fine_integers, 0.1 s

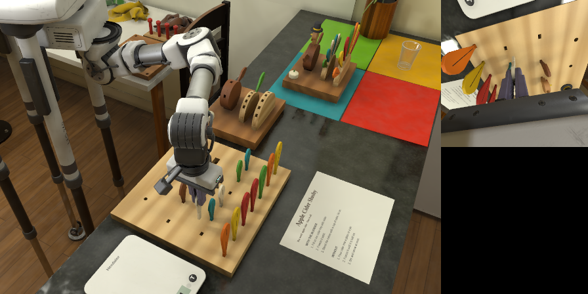R 593 -458 122, 5 11 -99, -92 40 -1, 5. Base. Camera 691 -1056 844, -6 73 -68, 99 10 2
59268,-45847,12165,-16686,25358,909,503,0,0,0

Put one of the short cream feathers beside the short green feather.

58899,-40793,14371,-17033,25644,603,4,-17,-10,1
